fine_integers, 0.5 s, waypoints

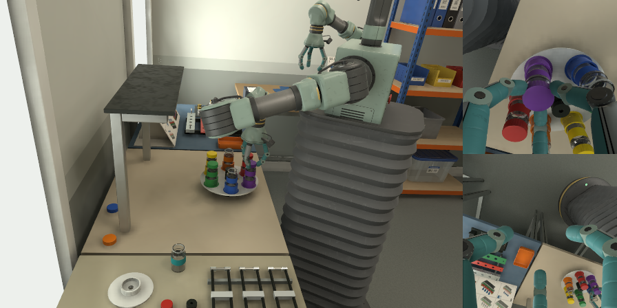R 294 -429 1222, 0 0 -100, -40 92 0, 73, tips 0 -44 146, 39 22 146, -38 22 146. L 323 146 957, 1 2 -100, 3 100 2, 32, tips 0 22 146, 21 -13 145, -22 -12 146. Base. Camera -58 1203 1539, 36 -82 -44, -90 -43 7
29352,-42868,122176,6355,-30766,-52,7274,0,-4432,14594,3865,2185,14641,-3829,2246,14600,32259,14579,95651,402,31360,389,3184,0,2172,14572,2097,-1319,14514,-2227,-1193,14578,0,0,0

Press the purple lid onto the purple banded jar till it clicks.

29393,-42899,122150,6356,-30763,-56,7310,0,-4501,14595,3975,2261,14642,-3820,2212,14599,32349,14671,94840,397,31364,375,1705,0,164,13595,-321,-50,13152,420,199,13087,-30,7,-6
